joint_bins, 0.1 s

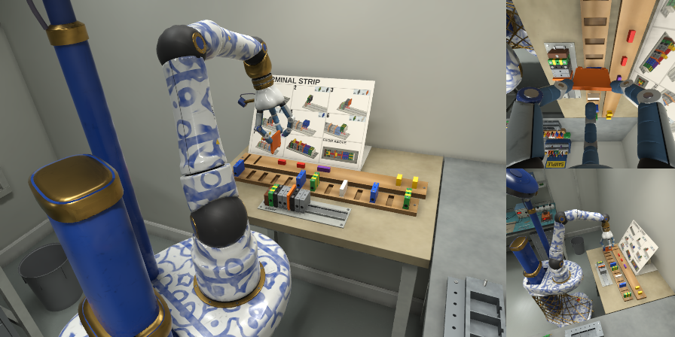R joints -72 26 -48 94 5 70 35, 455 209 190, 9 -23 -97, 98 -16 13, 48, tips 0 -37 147, 32 23 147, -17 10 143. Torso joints 480. Base. Camera -259 -495 675, 56 65 -51, 72 -68 -9

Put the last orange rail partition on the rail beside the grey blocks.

124 119 119 140 123 123 123 60 128 128 128 128 128 128 128 128 128 128 128 128 128
